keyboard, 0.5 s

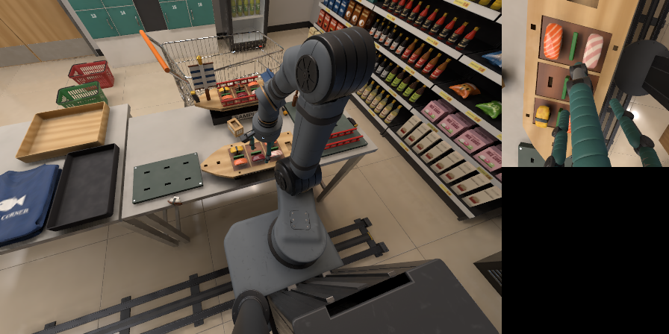R 56 613 462, 0 99 13, 95 3 -30, 83. Base. Camera 728, 0 85 53, 100 0 0

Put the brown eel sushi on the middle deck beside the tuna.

> a85 r29 s46 i9 e4 z6
